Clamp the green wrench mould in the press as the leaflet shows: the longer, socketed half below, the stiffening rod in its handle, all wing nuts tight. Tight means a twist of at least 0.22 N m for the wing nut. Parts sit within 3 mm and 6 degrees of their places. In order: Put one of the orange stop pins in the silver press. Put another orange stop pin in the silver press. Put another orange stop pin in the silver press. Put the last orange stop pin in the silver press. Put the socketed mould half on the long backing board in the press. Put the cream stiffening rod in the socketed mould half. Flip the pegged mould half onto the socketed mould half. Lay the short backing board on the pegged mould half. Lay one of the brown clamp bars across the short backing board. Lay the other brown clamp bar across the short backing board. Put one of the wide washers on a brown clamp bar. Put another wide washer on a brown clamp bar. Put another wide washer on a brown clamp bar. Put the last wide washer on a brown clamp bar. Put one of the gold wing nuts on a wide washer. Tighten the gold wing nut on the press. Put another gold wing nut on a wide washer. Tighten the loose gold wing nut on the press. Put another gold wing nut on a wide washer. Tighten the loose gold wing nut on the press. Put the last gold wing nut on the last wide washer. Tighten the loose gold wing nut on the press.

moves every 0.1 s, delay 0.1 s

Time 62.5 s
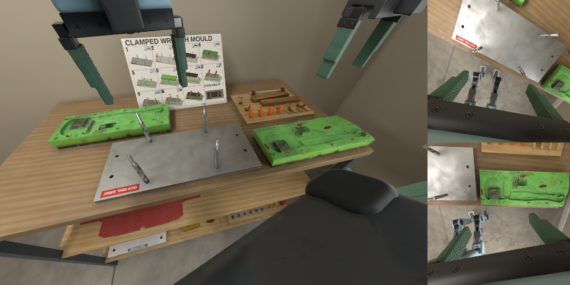C547 R564529325500600501588500547110e620489273 L473532306500600499588500547110e424497250 E472547

hold
E490495
E465482
E432465
E404450
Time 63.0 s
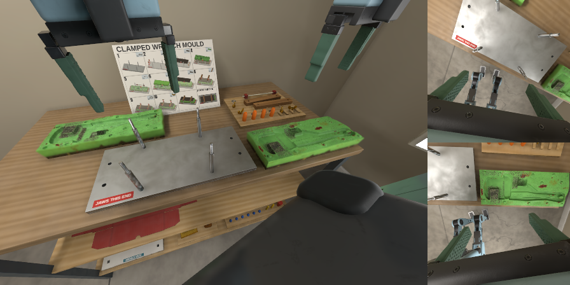C545 R556530329499600501584500554110e616490282 L467533303500600499584500554110e423498243 E467545

E391443
E397446
E421459
hold
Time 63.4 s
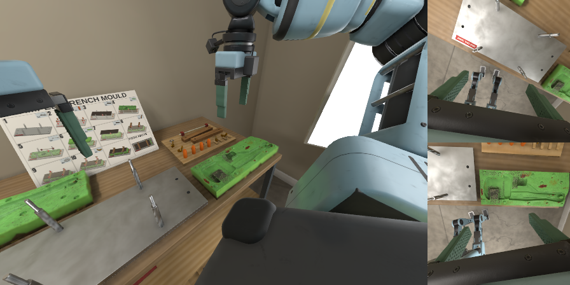C531 R507535342499600501552500585110e581495325 L438538280500600499553500585110e424503207 E441531

hold
hold
hold
hold
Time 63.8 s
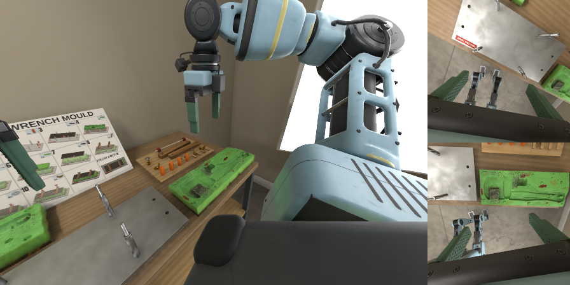C528 R495536342499600500543500590110e570497333 L433539273500600499543500590110e427505199 E435528

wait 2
E503500
E515500
E537500
E563500
E589500
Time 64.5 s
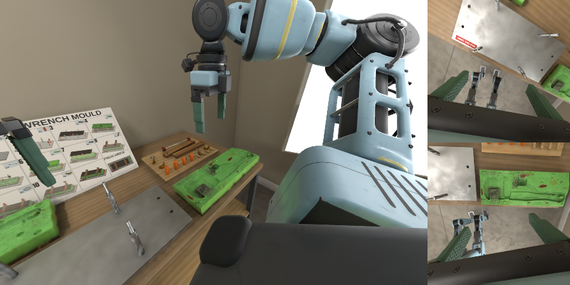C528 R502536342499600501548500588110e576497329 L436539277500600499548500588110e425505203 E438528

E613500
E634500
E651500
E664500
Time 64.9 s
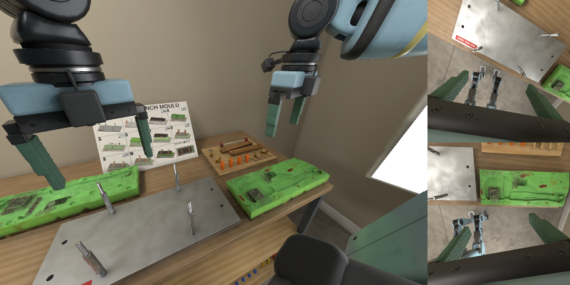C528 R552536330499600501581500558110e613497285 L464539299500600499582500558110e422505238 E464528

E672500
E675500
E672500
E664500
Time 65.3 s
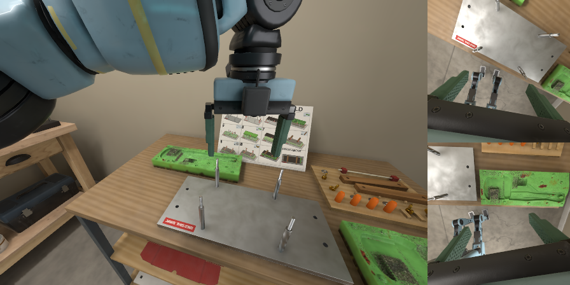C528 R607536268500600501599500488110e623497194 L522539305499600499599500488110e450505287 E507528

E651500
E634500
E612500
E588500
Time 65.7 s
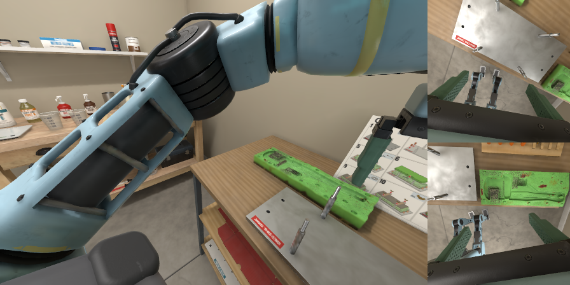C528 R609536191501600501570500428110e574497123 L566539273499600500569500428110e499505305 E546528

E560500
hold
hold
hold
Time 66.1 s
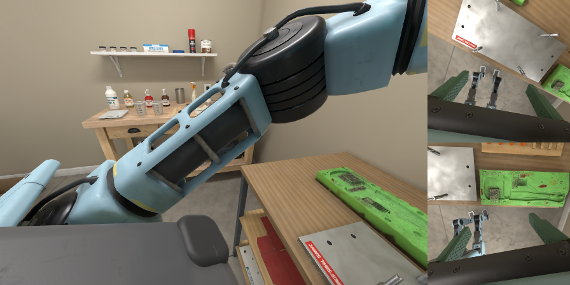C528 R592536158501600500544500410110e538497105 L577539250499600500543500410110e523505301 E564528

hold
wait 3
E497500
E483502
E458505
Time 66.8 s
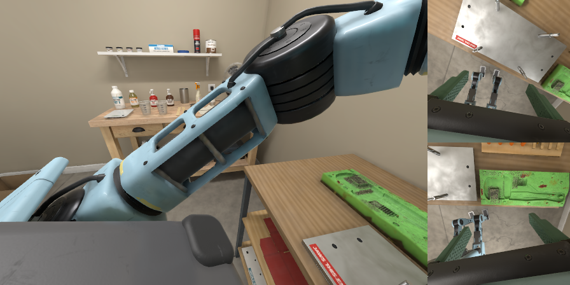C528 R591536157501600500543500410110e537496105 L577539249499600500542500409110e524505301 E564528

E427510
E397514
E372517
E354519
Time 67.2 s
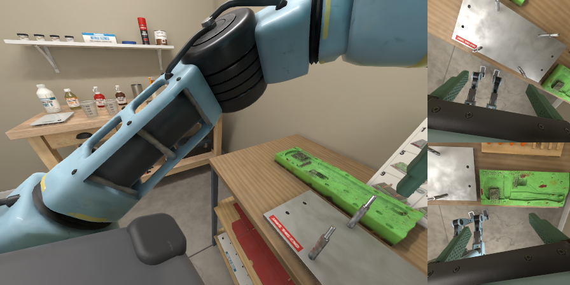C531 R611535199501600501575500434110e582495129 L562538278499600500575500433110e493503305 E541531

E343521
E341521
E347520
E362518
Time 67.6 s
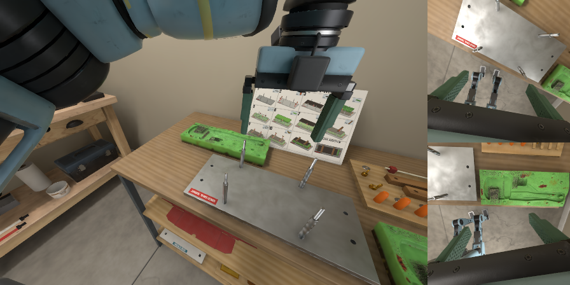C536 R607533268500600501599500488110e623493194 L522536305499600499599500487110e450502288 E507536

E384515
E412512
E445508
hold
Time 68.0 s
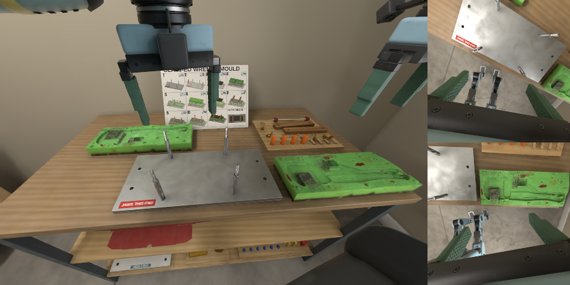C539 R575531315500600501593500536110e624492257 L483535307500600499593500536110e427500257 E479540

hold
hold
hold
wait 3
E512500
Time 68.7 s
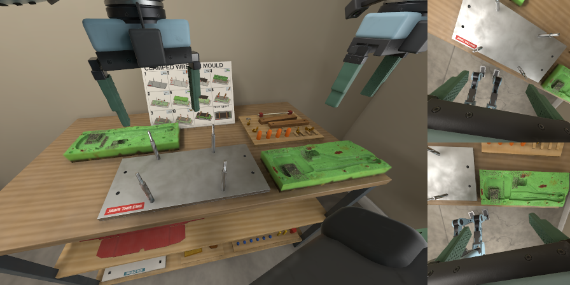C540 R570531319500600501591500542110e622492264 L478535306500600499591500542110e426500253 E475540

E538500
E568500
E586500
E583500
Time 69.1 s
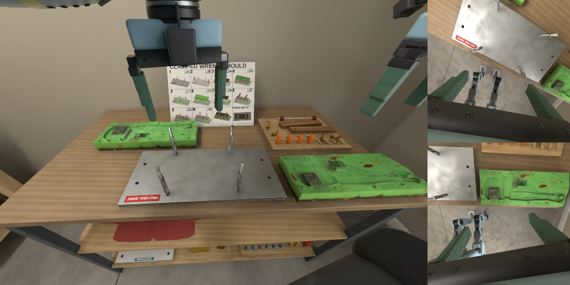C540 R589531301500600501598500520110e627492235 L496535309500600499598500520110e433500269 E488540

E559500
hold
hold
hold
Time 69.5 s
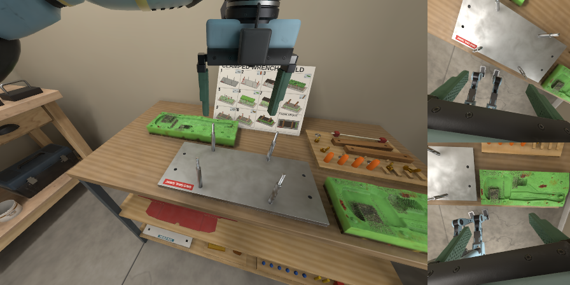C540 R601531282500600501600500500110e626492210 L512535308500600499600500500110e443500282 E500540

hold
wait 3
L499500500
L496500501
L491500503500501499500
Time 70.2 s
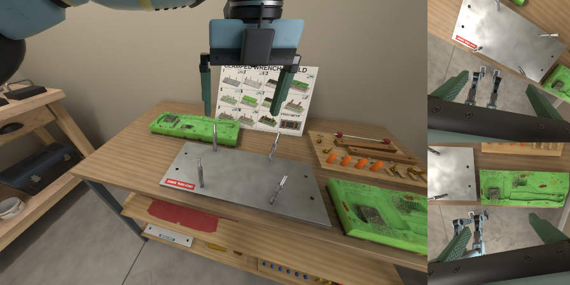C540 R602531281500600501600500500110e626492209 L513535308500600499600500499110e443500282 E500540

L486499504499501498500
L482499505499501498500
L477500507500502498500e476509505
L471501508500502497500e471512506
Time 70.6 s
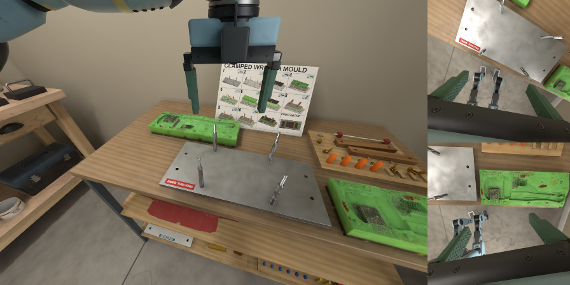C540 R602531281500600501600500500110e626492209 L506534310502600499600498497110e437501283 E500540

L466502508500502497500e467512504
L462502508500502497500e464512502
L459503507500502497500e461515500
L455505506501502497500e458518498
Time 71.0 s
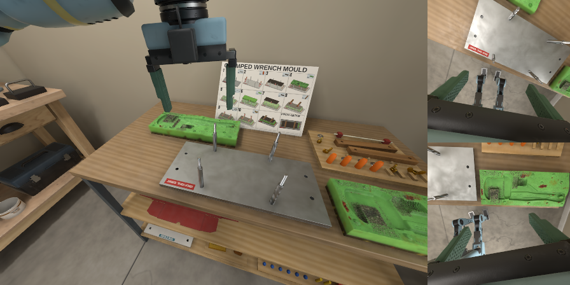C540 R602531281500600501600500500110e626492209 L490535313507600499600493494110e422506285 E500540

L453506505502501497500e456520495
L450507504502501497500e456519491
L448510502503500498500e455521487
L448511499504500499500e456523484
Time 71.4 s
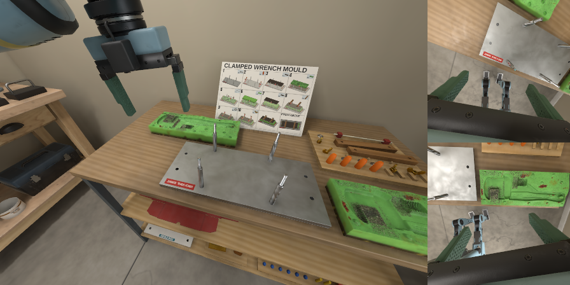C540 R602531281500600501600500500110e626492209 L469538316512599502599488492110e403515282 E500540

L448511496504500500500e458524481
L448512494504499500500e460522477
L449512491504498501500e463519474
L451512489504498502500e466518472
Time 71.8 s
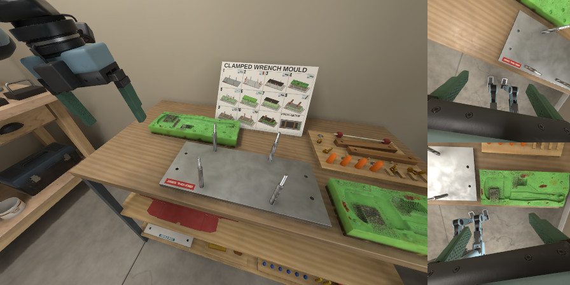C540 R602531281500600501600500500110e626492209 L446543314513599509599487492110e384525274 E500540

L455513487504498503500e471518473
L458512486504497503500e473515470
L462510486503497504500e477514472
L466509485503497504500
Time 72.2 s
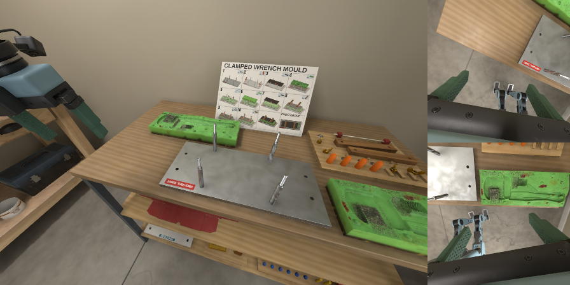C540 R602531281500600501600500500110e626492209 L426549308509598515600492495110e369533261 E500540

L471508486503498504500
L474507486502498504500
L479506488501498503500
L484505491501498503500
